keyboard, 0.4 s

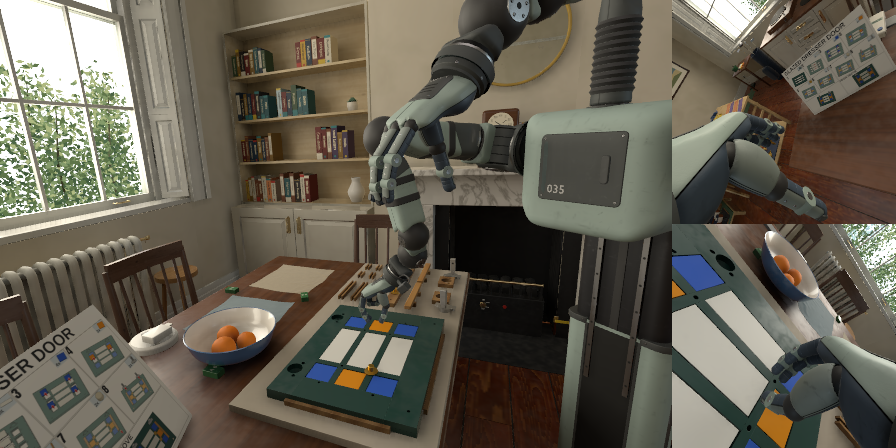R 75 447 830, 1 100 -1, -92 1 40, 20, tips 13 23 104, 20 55 105, 5 56 105, -8 35 54. L 85 55 392, 0 100 0, 90 0 44, 81, tips 13 10 103, 18 -89 104, 3 -89 105, -11 -90 102. Base. Camera 539, -1 23 97, 100 6 0

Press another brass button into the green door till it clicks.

R> d24 w91 index 0 1 1 ring 0 0 1 L> w1
